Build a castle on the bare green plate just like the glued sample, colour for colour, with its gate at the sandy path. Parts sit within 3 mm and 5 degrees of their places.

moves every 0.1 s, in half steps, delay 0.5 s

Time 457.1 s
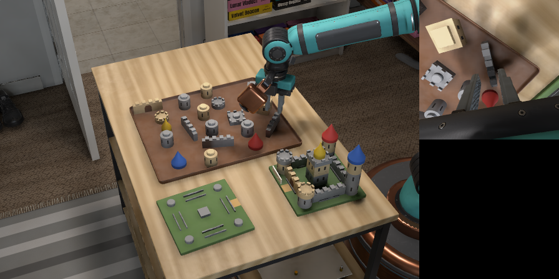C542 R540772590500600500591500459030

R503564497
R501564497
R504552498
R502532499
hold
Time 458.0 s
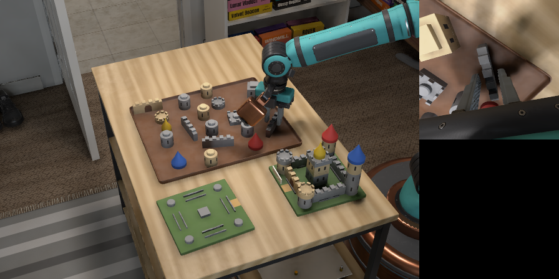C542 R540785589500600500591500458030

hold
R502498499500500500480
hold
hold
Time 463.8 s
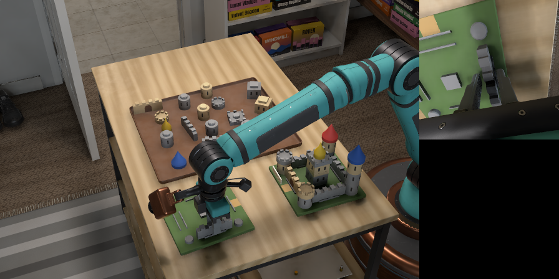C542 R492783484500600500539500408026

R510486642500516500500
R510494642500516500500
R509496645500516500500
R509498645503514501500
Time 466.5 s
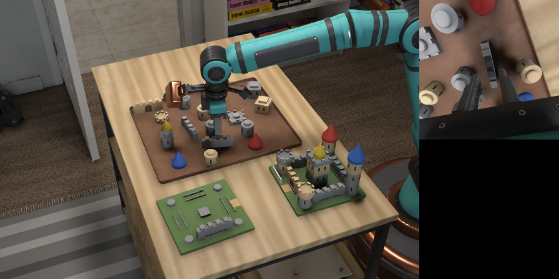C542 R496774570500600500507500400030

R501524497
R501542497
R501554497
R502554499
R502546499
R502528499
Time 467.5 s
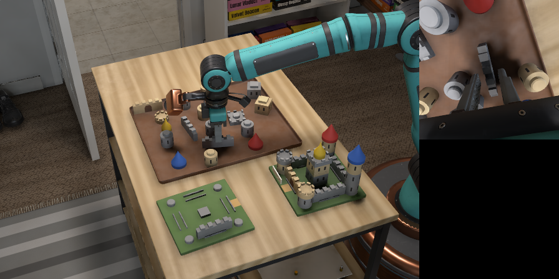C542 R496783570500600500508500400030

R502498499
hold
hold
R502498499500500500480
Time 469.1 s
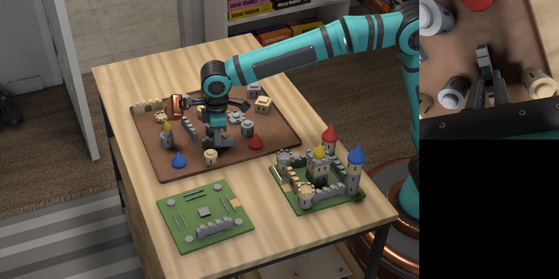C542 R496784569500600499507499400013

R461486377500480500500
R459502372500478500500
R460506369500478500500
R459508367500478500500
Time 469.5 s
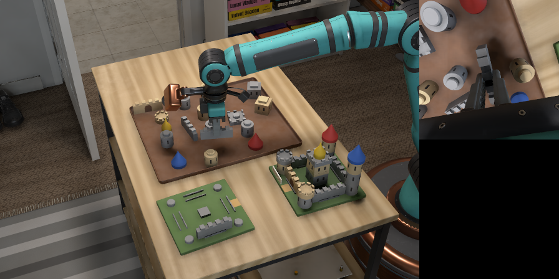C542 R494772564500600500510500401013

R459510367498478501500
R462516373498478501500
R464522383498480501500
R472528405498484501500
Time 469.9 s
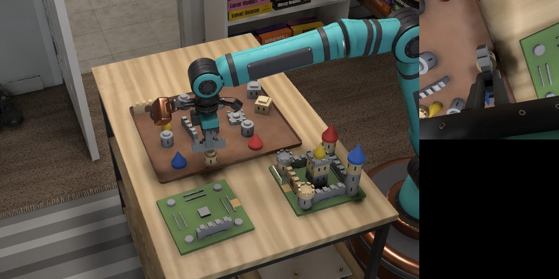C542 R488771544500600500522500402013

R479534433498488501500
R490526463
R496514482
hold
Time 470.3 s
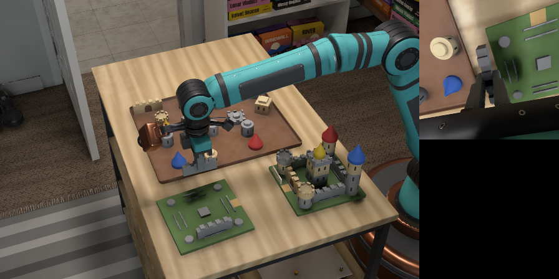C542 R481773524500600500533500406013

hold
hold
hold
hold
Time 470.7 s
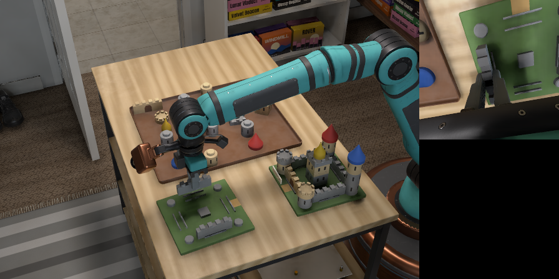C542 R479778515500600500538500408013

R501498502
R502498504
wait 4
R502512499
R503526501
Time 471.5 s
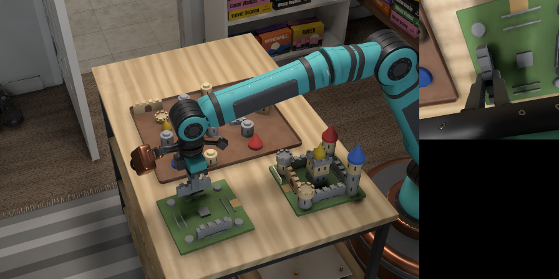C542 R479778515500600500538500408013

R503534501
R503534501
R501522502
R502512499501500502513
hold
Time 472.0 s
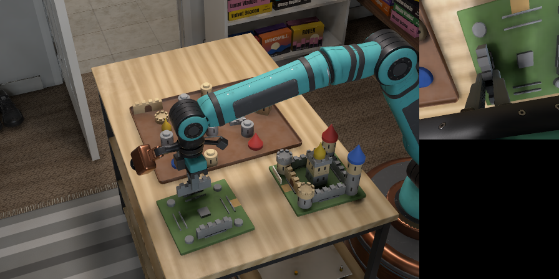C542 R479779515500600500538500408013

hold
R501498502500500500500
R501494502
R502476504
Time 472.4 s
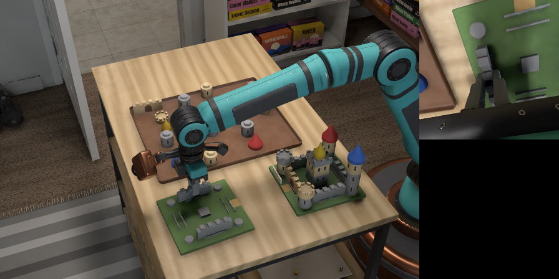C542 R479784516500600500538500408013

R499454507
R491428530
R479416557500502500504
R466430591
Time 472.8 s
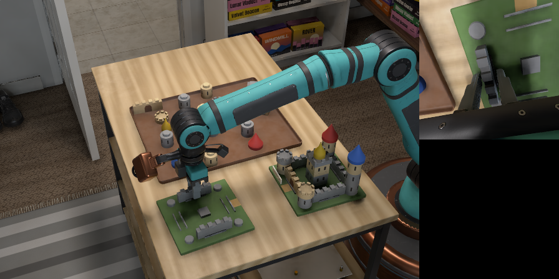C542 R479785515500600500538500408026

R456454618500504500500
R448478636500506500500
R447490643
R445496644500506500500
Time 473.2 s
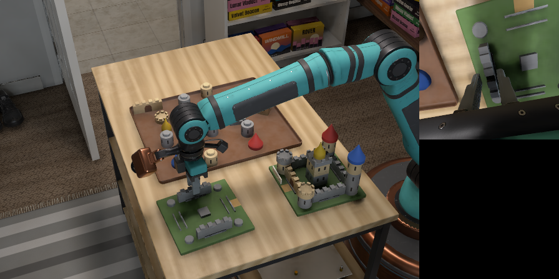C542 R478778517500600500538500408026

R445498644502506499500
R445498644502506499500
R445496644503506501500
R446498646501506502500
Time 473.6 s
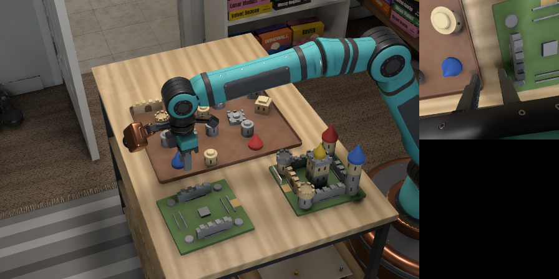C542 R471771535500600500536500407030

R446498646501506502500
R446498646
R445498644502506499500
R445496644
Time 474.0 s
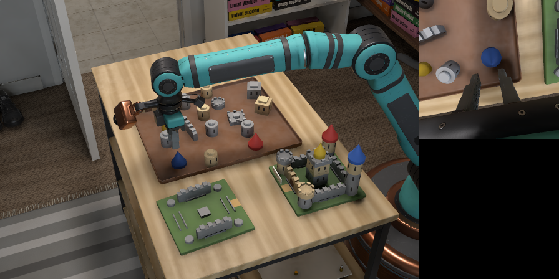C542 R462771557500600500533499406030

R446498641502506499500
R446500641501506502500
R450504635501506502500
R458512613
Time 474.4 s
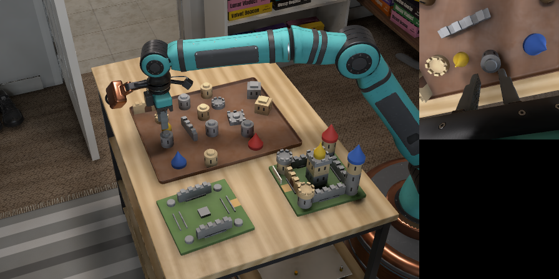C542 R452771580500600499530499405030

R470520585
R483518551
R493510525
hold
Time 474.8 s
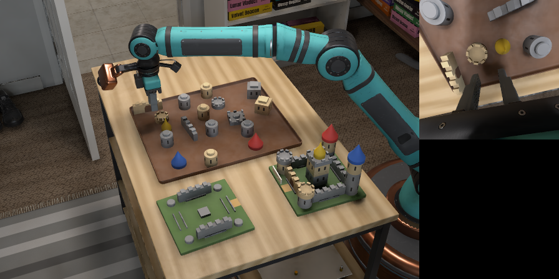C542 R443771602500600500527500404030

R501498502500502500500
hold
hold
R502510499
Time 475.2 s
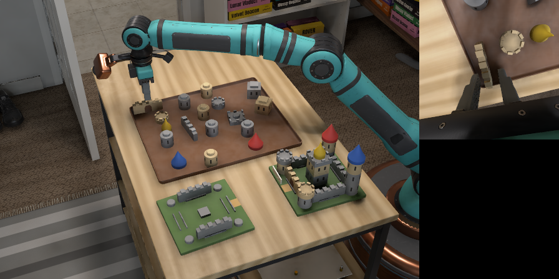C542 R438774615500600500526500404030

R502524499
R502542499
R502554499
R504552498
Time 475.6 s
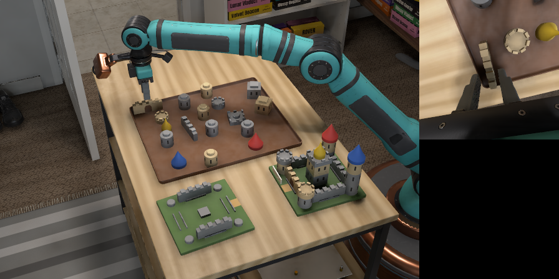C542 R438774616500600500526500403030

R504544498
R504526498
hold
hold
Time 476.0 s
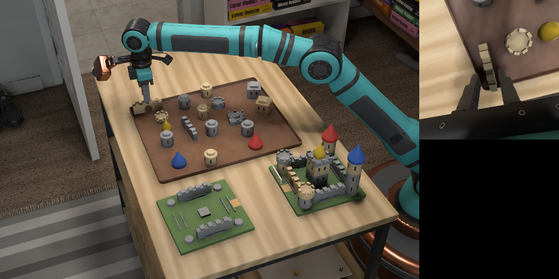C542 R438778616500600500525500403030

R502500499500502500490
hold
hold
hold
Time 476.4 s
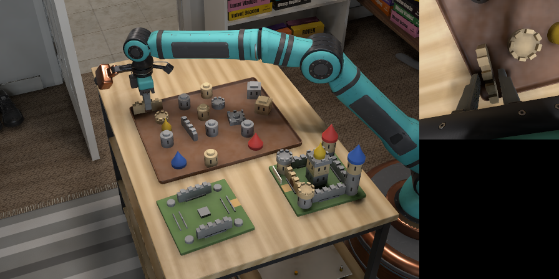C542 R438785616500600500525500403030

R504496498501500502480
hold
hold
R502498499
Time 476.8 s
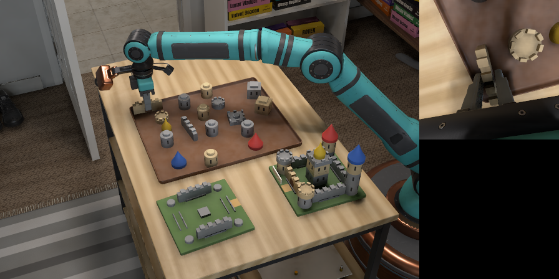C542 R438786616500600500525500403020

hold
hold
hold
R502478499
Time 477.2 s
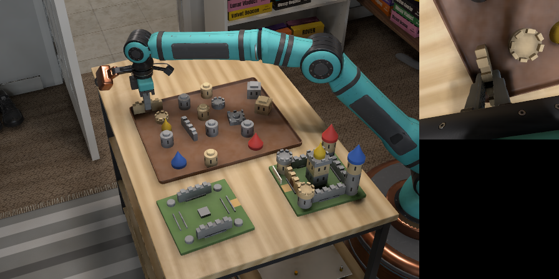C542 R438786616500600500525500403013

R502456499
R506420493
R512398484500502500500
R527398453500514500500
R543416424500528500500
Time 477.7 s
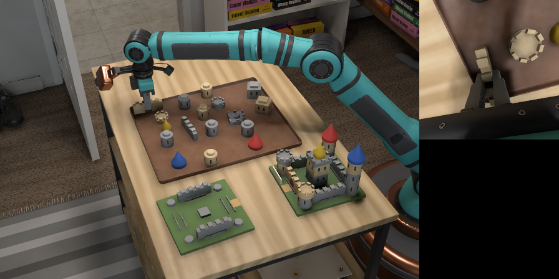C542 R438786616500600500525500403013

R560446397500538500500
R568472381500544500500
R572492375500544500500
R575502371499546498500
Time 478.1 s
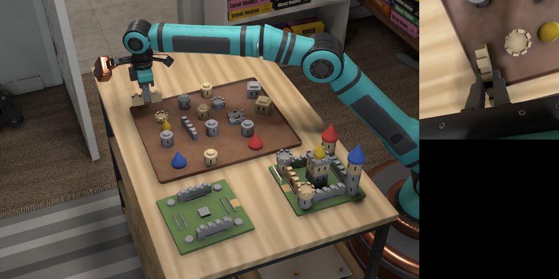C542 R439773614499600500523500403013

R575504371500546500500
R576502370500546500500
R575502371500546500500
R575502371500546500500
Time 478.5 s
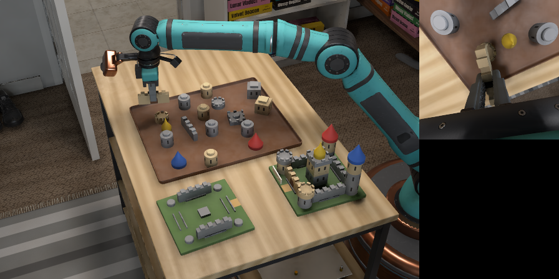C542 R448767598500600500501500400013

R575504371500546500500
R575504371499546498500
R575504371498546501500
R575504371497546499500
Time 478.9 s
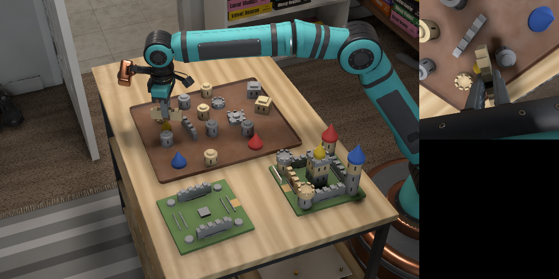C542 R460768578500600500476500403013

R575504371500546500500
R575502371500544500500
R575504371500544500500
R575504373497546499500
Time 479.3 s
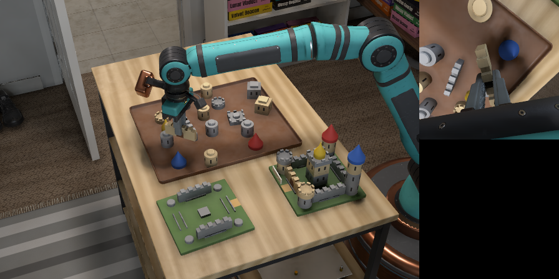C542 R471769558500600500453500412013

R574504374497546499500
R574506374499546498500
R572510376500544500500
R569520383500542500500
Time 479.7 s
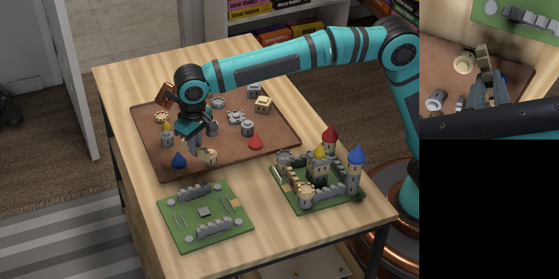C542 R483770538500600501433500426013

R554532409500536500500
R537538436497528499500
R520532467
R511518486
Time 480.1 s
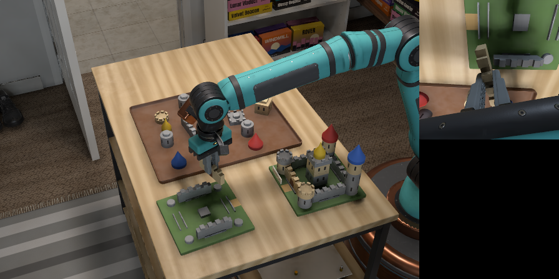C542 R494772519500600501416500445013

hold
hold
hold
hold
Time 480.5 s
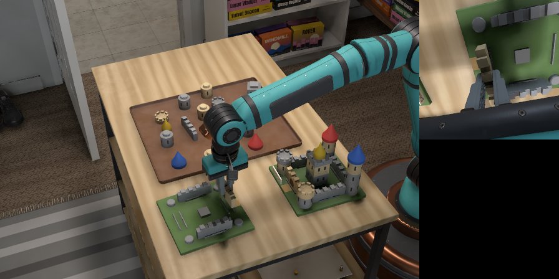C542 R501777506500600500408500460013

R501512502
R501524502
R501534502
R501534502
hold
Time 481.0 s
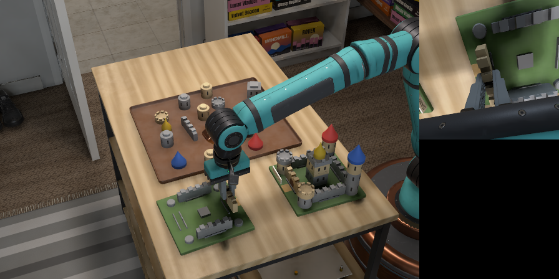C542 R502778506500600500408500461013

R501512502501502502513
hold
hold
R503498501500500500500
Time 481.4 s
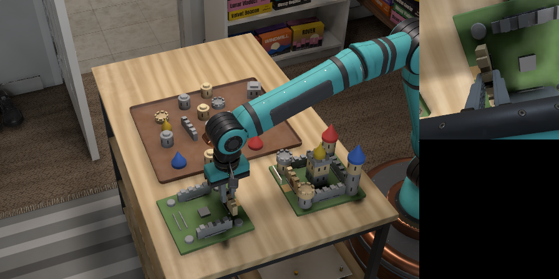C542 R502783506500600500408500461013

R503494501
R501480502
R501460506
R494434522
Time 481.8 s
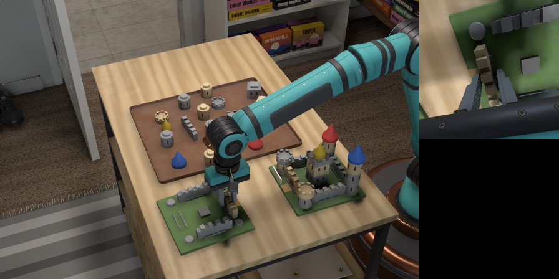C542 R502785506500600500408500462026

R487418545500498500504
R476428576
R467448604500498500500
R461474624500498500500
R456486633500496500500
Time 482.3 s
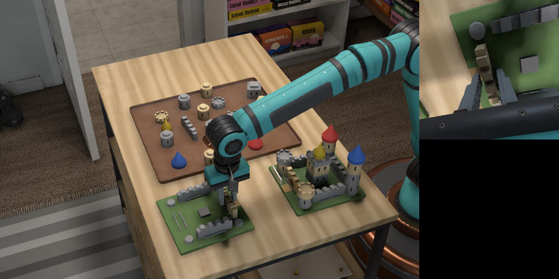C542 R502782506500600500408500462026

R457494635
R457496635
R457498637500496500500
R457498637
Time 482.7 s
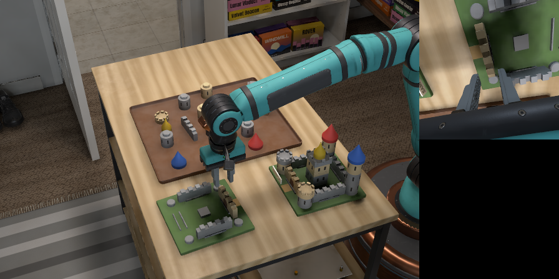C542 R498771517500600500408500461030

R457498637501496502500
R457498635503496501500
R457498635
R456498633
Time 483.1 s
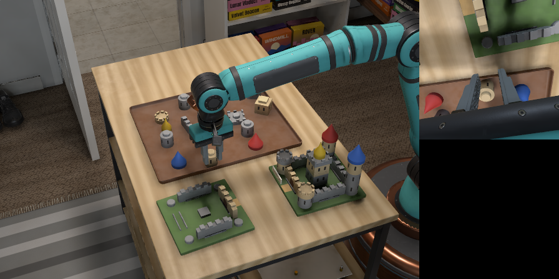C542 R490771538500600500409500459030

R458500632501498502500
R461504624
R469514603501496502500
R478520575
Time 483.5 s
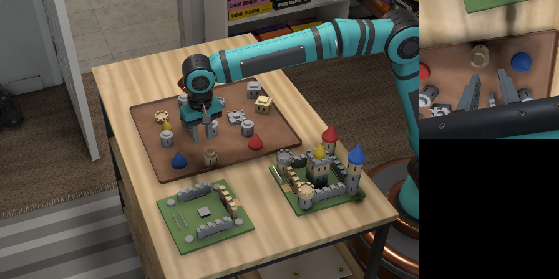C542 R483771559500600499410500457030

R489516544
hold
R499502507
hold
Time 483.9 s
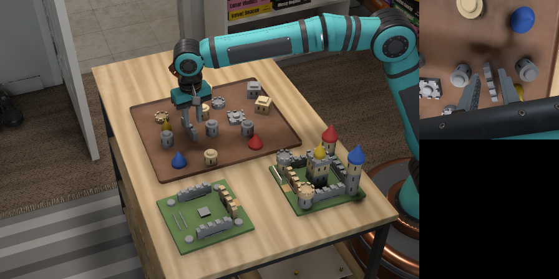C542 R476771579500600499410500456030

hold
hold
hold
hold
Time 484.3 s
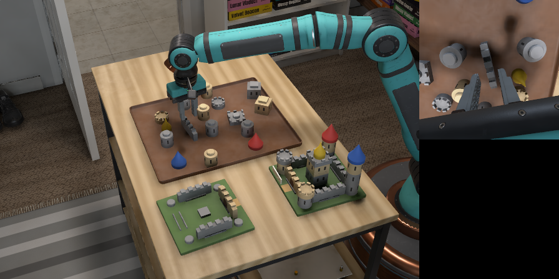C542 R473774587500600500411500455030

R503496497
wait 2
R503508497
R503524497
R503542497500502500500
R501554497
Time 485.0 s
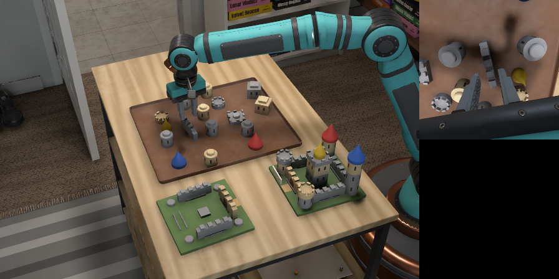C542 R473774587499600500411500455030

R501554497
R502544499
R504528498
hold
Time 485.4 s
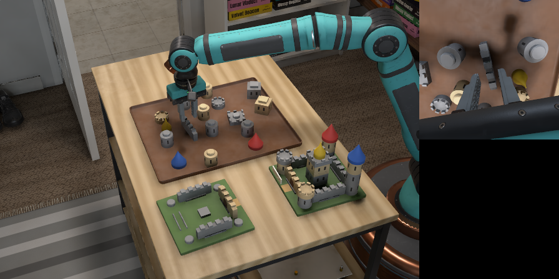C542 R473777587499600500411500455030

hold
R502498499500500500490
hold
R502498499
